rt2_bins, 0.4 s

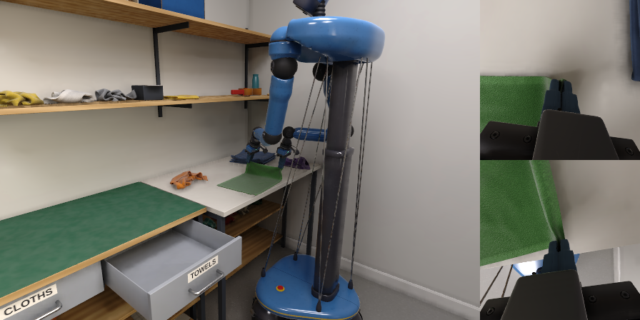R 276 -141 891, 23 -7 -97, 1 -100 7, 4. L 516 -127 889, 40 -12 -91, -8 -99 10, 5. Base. Camera -592 1381 1383, 60 -76 -25, -79 -62 1

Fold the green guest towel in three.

0 127 165 136 120 133 129 249 125 165 136 120 132 134 237 128 128 128
